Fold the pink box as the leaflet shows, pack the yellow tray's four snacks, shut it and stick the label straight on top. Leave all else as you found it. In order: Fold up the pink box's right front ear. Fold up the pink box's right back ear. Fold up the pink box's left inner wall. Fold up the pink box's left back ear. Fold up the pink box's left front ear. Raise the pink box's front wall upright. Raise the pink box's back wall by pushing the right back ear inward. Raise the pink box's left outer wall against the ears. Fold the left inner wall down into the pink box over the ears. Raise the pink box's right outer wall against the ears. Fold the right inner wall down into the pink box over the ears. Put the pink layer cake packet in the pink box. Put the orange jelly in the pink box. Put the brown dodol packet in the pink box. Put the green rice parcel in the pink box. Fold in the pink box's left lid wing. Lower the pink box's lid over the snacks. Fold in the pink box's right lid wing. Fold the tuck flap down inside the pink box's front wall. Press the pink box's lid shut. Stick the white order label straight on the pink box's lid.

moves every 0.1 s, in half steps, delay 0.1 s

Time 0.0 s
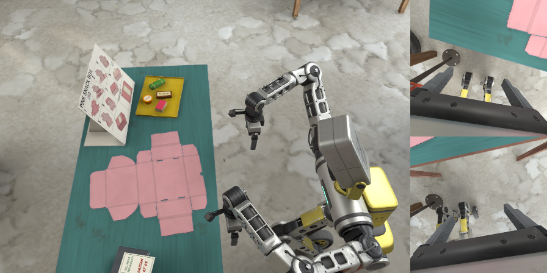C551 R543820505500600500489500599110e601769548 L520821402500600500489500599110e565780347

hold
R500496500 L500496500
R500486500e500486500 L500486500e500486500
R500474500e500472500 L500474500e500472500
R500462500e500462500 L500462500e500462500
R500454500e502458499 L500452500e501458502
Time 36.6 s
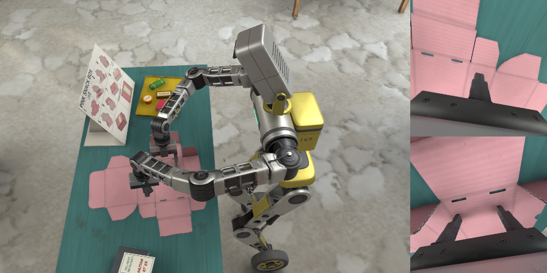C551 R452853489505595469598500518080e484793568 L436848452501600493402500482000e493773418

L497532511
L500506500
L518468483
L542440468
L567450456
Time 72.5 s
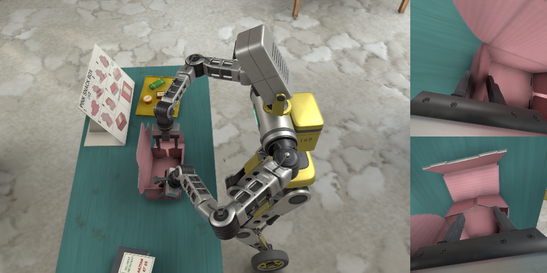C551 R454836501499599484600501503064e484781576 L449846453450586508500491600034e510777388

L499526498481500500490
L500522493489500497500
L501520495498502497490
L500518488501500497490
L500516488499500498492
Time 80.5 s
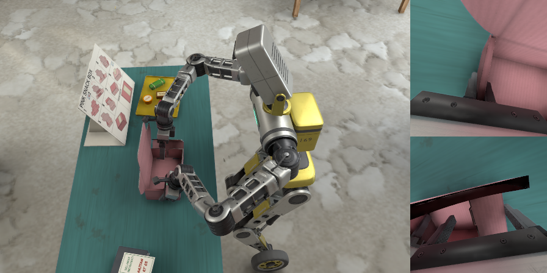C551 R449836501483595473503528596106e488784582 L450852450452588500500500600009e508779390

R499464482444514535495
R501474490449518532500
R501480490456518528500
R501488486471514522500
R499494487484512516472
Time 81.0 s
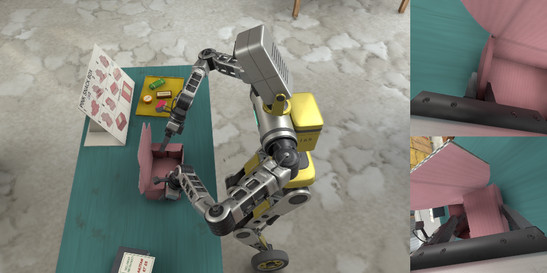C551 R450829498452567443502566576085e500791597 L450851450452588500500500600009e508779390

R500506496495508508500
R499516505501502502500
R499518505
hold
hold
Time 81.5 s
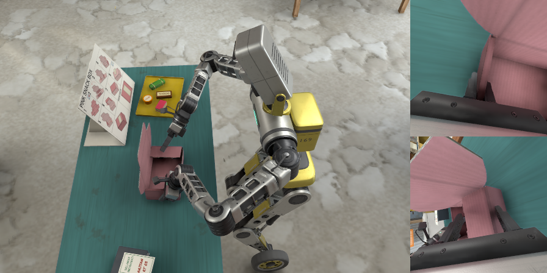C551 R450832498449565444502566575073e501794597 L450851450452588500500500600009e508779390

hold
R499508503512500500483
R499520505525500499484
R499544498532500499500
R500566496535500500492e468510454
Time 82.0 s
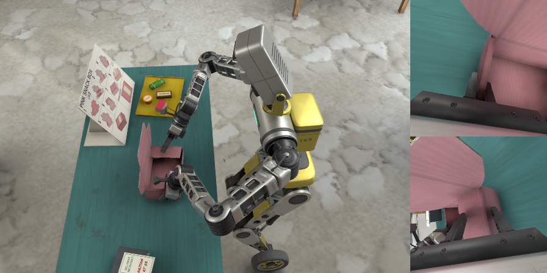C551 R450836499449573455502554584057e498794593 L450851450452588500500500600009e508779390

R500554496537500499500
R500528500537500496491
R499516503537500496494
R500514500536500497497
R498516501534500498500
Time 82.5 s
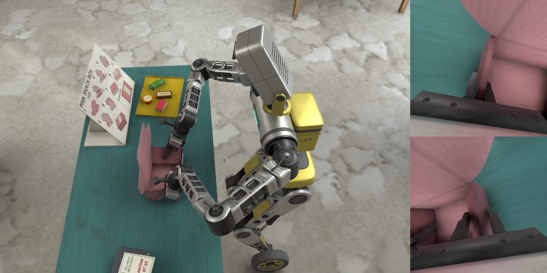C551 R450845499450585482502522598038e489793580 L450852449452588500500500600009e508779390

R498514501532500499497
R499520503527500498500
R500522504521500499490
R501520509
R502520508503500498490
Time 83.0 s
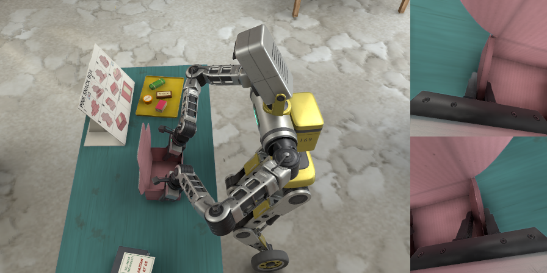C551 R450847500449586501502500600025e485793571 L450852449452588500500500600009e508779390

R501516513501500497490
R503514512501500497492
hold
hold
R500512504e499496503
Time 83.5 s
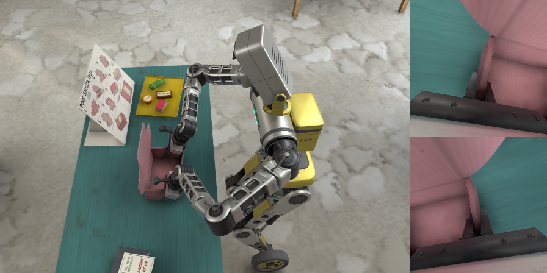C551 R450848502449586501502500600010e486793573 L450852449452588500500500600009e508779390

R500514504
R500516504
R500516504501502497504
R498502501500500500500 L498502501500500500500
R495492499499500503497
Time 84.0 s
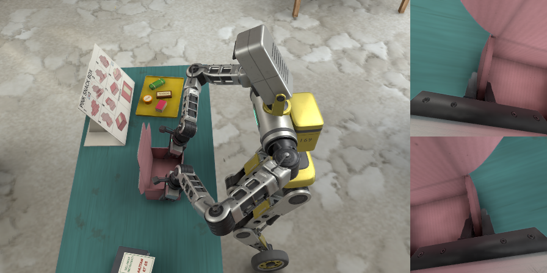C551 R450849502450586501502500600013e486793573 L450852450453588500500500600009e508779390

hold
R500498500500500500500
hold
R500500500500500500504
R500514500499500498508 L500506496499500503500
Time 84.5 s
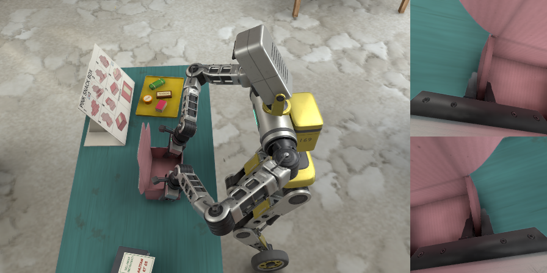C551 R450849502449586501502500600009e485792573 L449851450453588500500500600009e508779390

R501532502 L500512496499500505500
R502544503501502497500 L500514496498500508500
R502552503
R502552503
R502548503
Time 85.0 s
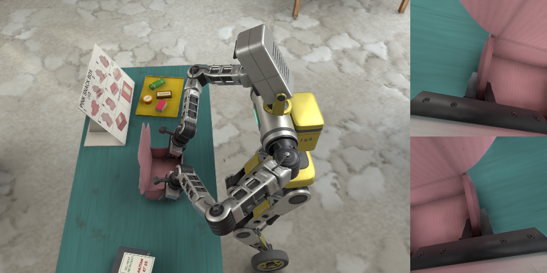C551 R450851502451587500502501600010e486794573 L450852449453588500500500600009e508779390

hold
hold
hold
R500522504500500504497 L496506498
R500502504 L495500496
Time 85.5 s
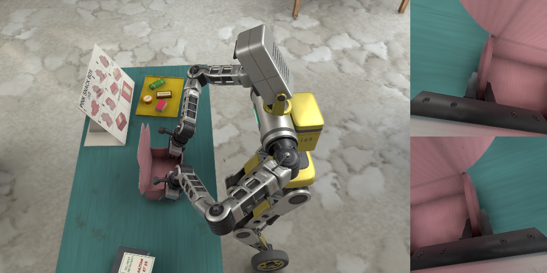C551 R450852502452588500502501600010e486794573 L450852449453588500500500600009e508779390

R498496504 L495498496
R497492502501502506500 L495494496
R499486503e497486502 L498488497499500505500
R501480509 L501482502
R503482536501496497500 L513484530499494498500
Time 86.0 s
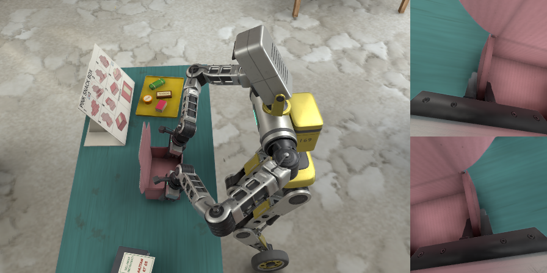C551 R450848503450587501501500600009e486792573 L450849450451587500500500600009e509778389

R505490567500490493500 L524490560499488494500
R505496583499488494500 L530496578498486497500
R508500584501488497500 L530502578497488499500
R509504581502490499500e548480576 L532506577498488501500
R507508575500490500500e550480568 L530510570498488501500
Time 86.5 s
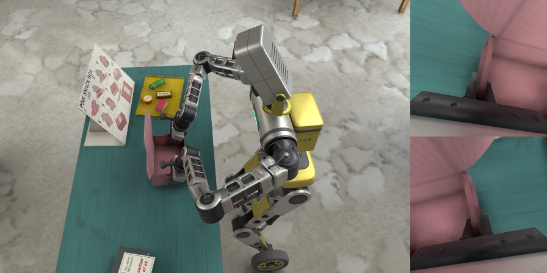C551 R452848524453588495489500599009e496788593 L458848471453588494488500599009e499781404

R504516549 L519516544498492501500
R502520520502500499517 L508524514498496501517
R499514503 L501518497
R500506500 L499508498500500500500
R500502500499500498500
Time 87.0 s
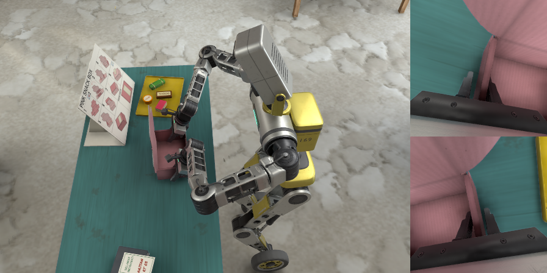C551 R452851528453588495488500599026e500787598 L459851475453588493485500599026e497784411

hold
hold
hold
R500460500 L499462498
R500420500 L500422500
R500398500 L500398500
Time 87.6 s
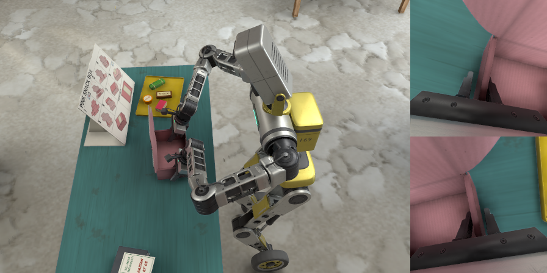C551 R452845528454588494488500599026e500784599 L459846475453588493485500599026e496779409

R502404503501502495517 L502402496
R511432519502512464500e489454497 L509422469502500499500
R522462538502524433525 L518446440506500499506
R522476549498546434500 L517464427520502498500
R519484559495566449500 L515472431533504497506
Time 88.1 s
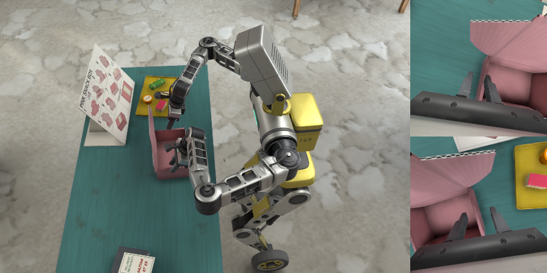C551 R455826534483599499501501600051e498775598 L462825467454589497486496599032e504770395

R508492565495580473500 L513482439540504493500
R498498567497588490500 L509486445543504493506
R484502568499592498500 L507490449543504493500
R470502567502592499500e521492520 L507490454541504494500
R460502566502590499500 L501494471526502496500
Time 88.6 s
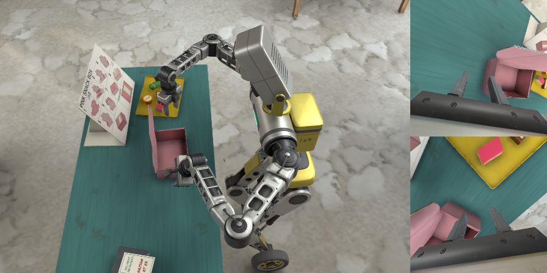C551 R455825551500600499572500570051e504774604 L465820451459586532488461591044e529774372

R453504565500590500500 L498498489509500499500
R448510566500590500500
R450518565503590501500
R455546557503582501500
R460572550500570500500
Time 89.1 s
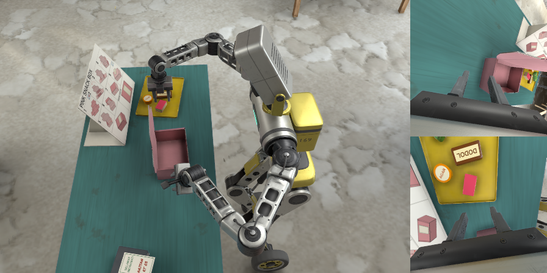C551 R441830570501600500599499486051e504776604 L465819449460583538488454588044e532775371

R476554530500542500500
R493520511501514502500
hold
hold
hold
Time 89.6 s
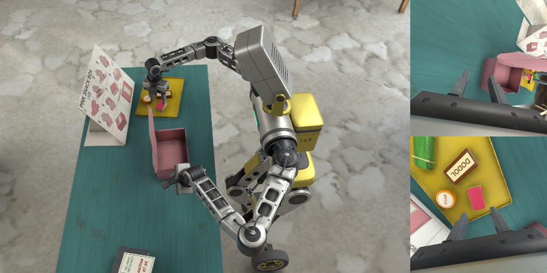C551 R438837574500600500595500468051e503779604 L465820449460583538488454588044e532775371

R500500500500500500500
L502498499
hold
hold
L502500499
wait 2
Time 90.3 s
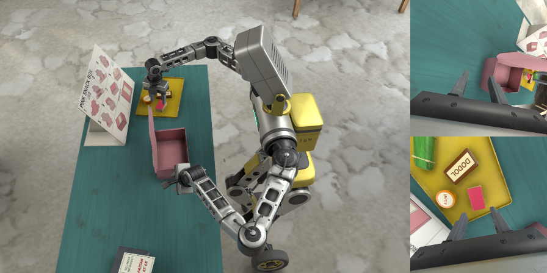C551 R438837574500600500595500467051e503779604 L466819449460583538488454588044e532774371

R499530503500502500497
R501560506500502500496e502512499
R502566503500502500500
R500552500
R500538500
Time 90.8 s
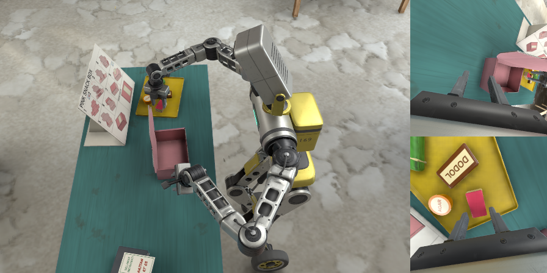C551 R438848575500600500594500466047e503782603 L466819449460583538488454588044e532774371

R500524500
R500512500
R500504500500500500503
hold
hold
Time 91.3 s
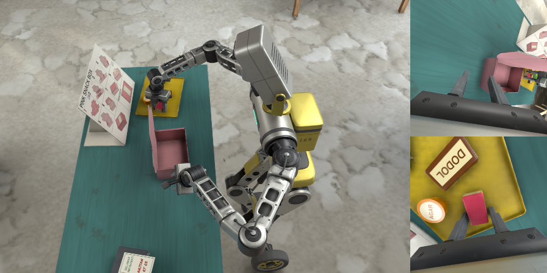C551 R438852575500600500594500466050e503783602 L466819449460583538488454588044e532774371

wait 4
R501498502
hold
hold
hold
R500500500500500500497
R500500500500500500496
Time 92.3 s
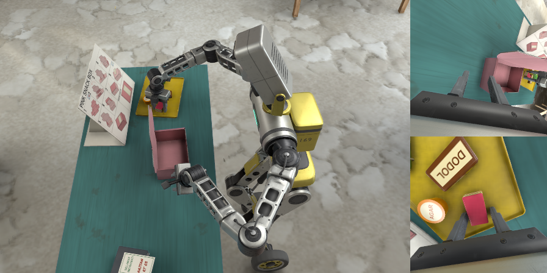C551 R438852575500600500594500466048e503783603 L466819449460583538488454588044e532774371

hold
R500500500500500500497
hold
R500500500500500500497
hold
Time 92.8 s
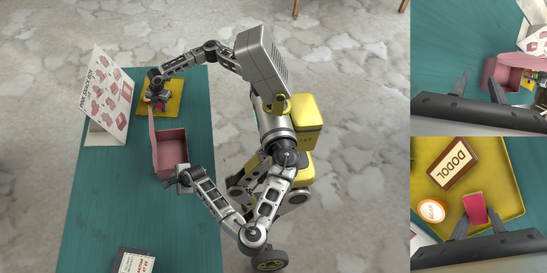C551 R438852575500600500594500466040e503783603 L466819449460583538488454588044e532774371

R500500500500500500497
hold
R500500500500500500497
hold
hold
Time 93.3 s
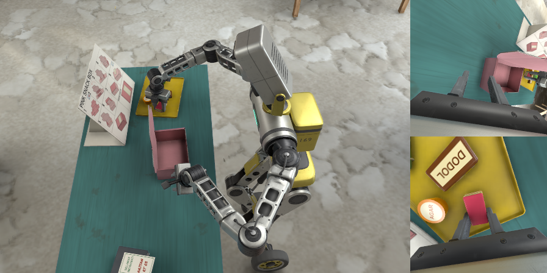C551 R438852575500600500594500466035e503783603 L466819449460583538488454588044e532774371

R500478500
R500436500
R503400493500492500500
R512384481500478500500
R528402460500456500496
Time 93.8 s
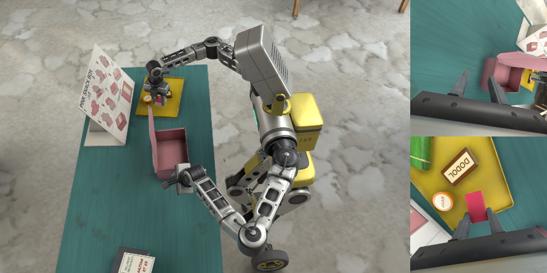C551 R439834573500600500596500473037e504777604 L466819449460583538488454588044e532774371

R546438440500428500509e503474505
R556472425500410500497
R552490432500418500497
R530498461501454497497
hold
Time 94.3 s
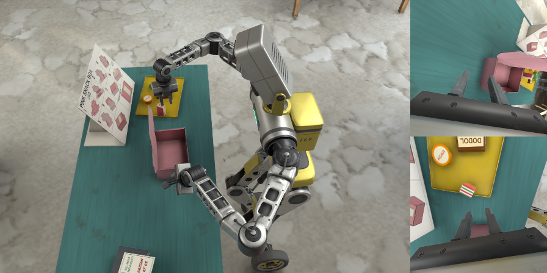C551 R451825558500600500593500536030e505774605 L466819449460583538488454588044e532774371

hold
hold
R491498520481518507507
R481498539460534515516
R480498552451542515500
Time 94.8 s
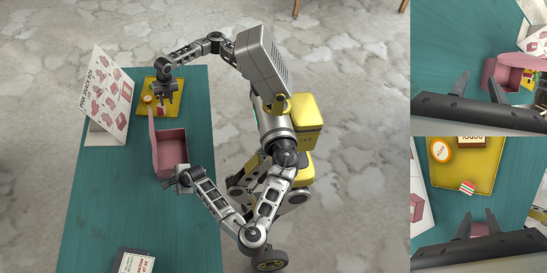C551 R449825562495599486597508524044e511775610 L466819449460583538488454588044e532774371

R480500549449542512508
R481508546447540508500
R483516545445538505500
R489530537443536501500
R496540525442534500500
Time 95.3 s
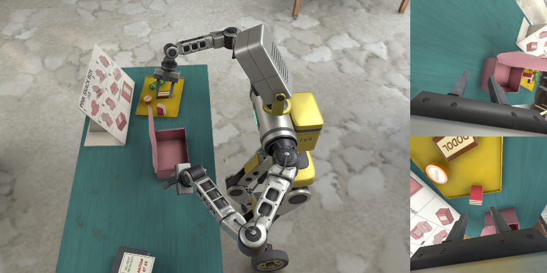C551 R444828574476580445597515480052e527776618 L466819449460583538488454588044e532774371

R501548518441532495500
R504546514445528493500
R502528508465516495500
hold
hold
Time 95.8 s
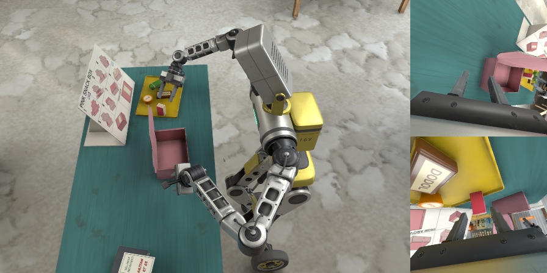C551 R445837577466557425591500459052e531780619 L466819449460583538488454588044e532774371

hold
hold
hold
R491526477
R482550457
R481548456
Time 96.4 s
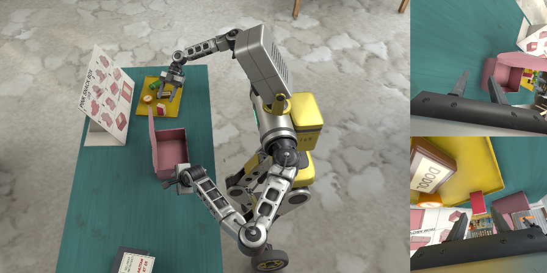C551 R444840574467557425591500459052e528783617 L466819449460583538488454588044e532774371

R483528468
R493514484
R497506495
hold
hold
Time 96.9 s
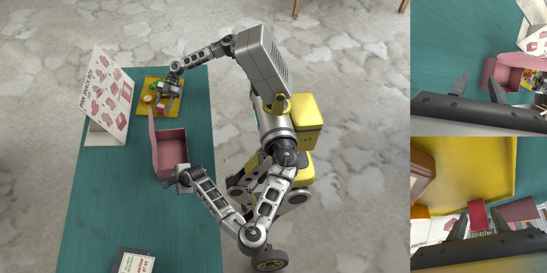C551 R441846568466557425591500459052e525785616 L466819449460583538488454588044e532774371

R500500500500502500497
R500500500500502500496
R502500499500500500500
R500500500500500500497
hold
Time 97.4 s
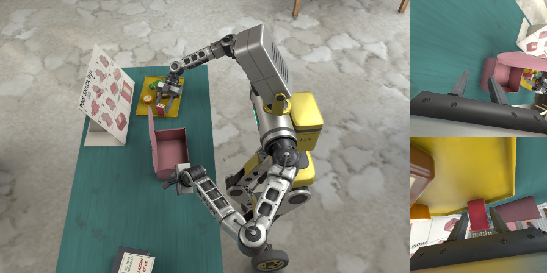C551 R441846568466557425591500459045e525785616 L466819449460583538488454588044e532774371

R500500500500500500497
hold
R500500500500500500497
hold
R501500502500500500497
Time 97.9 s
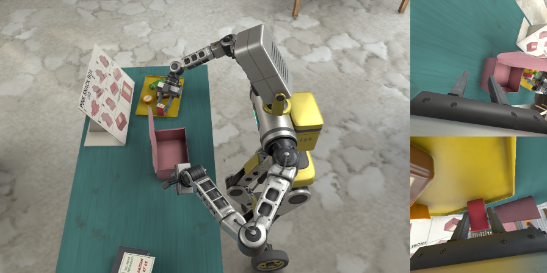C551 R441846568466557425591500458039e525785616 L466819449460583538488454588044e532774371

hold
R500500500500500500497
hold
hold
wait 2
R500480500
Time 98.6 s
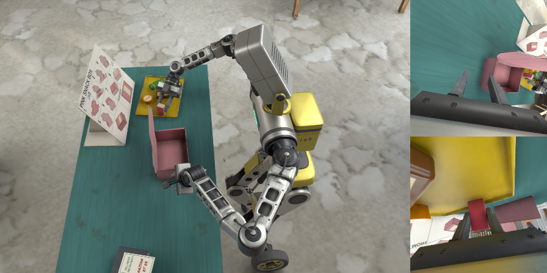C551 R441846568466557425591500458035e525785616 L466819449460583538488454588044e532774371

R500458500504496502500
R500434500521482516500
R502420496537468527500
R513418483549460531500
R527430468552456529500
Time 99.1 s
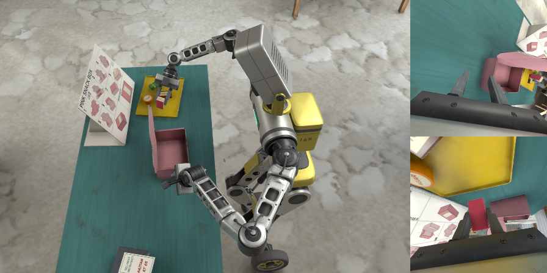C551 R442829566470569434595523481035e528778618 L466819449460583538488454588044e532774371

R540452450551454528500
R547472437548452525500e494480501
R546486428547450524500e476490491
R540494423546448522500e461500486
R533500418545448520500
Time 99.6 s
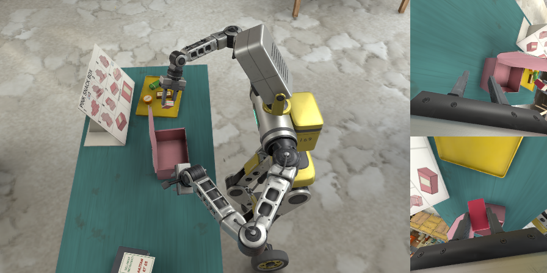C551 R454822547476589461580541544035e523775617 L466819449460583538488454588044e532774371

R522500415546448519500
R511504412547448521500
R503506412546448522500
R501508411541448527500
R499508412539448530500e420494417
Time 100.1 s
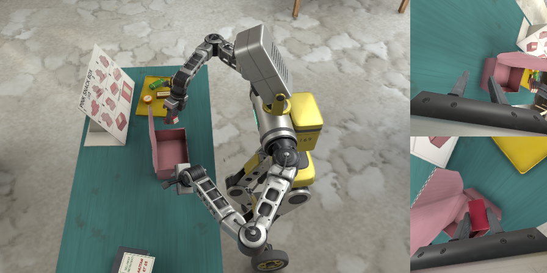C551 R456823526470594485544527586035e500776601 L466819449460583538488454588044e532774371

R493510414536448532500e431490420
R485516416532448534500
R476530424530446535500
R473536435529450534500
R482526462518468522500
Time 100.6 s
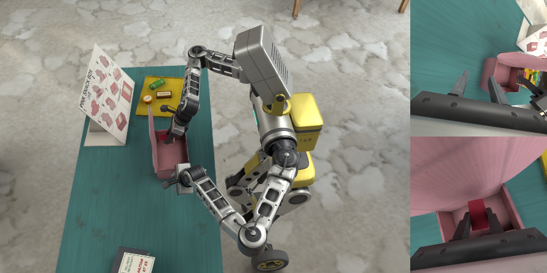C551 R452829505446584493492503600035e486777580 L466819449460583538488454588044e532774371

hold
R500500500
hold
R500506500
R496538500500500500500
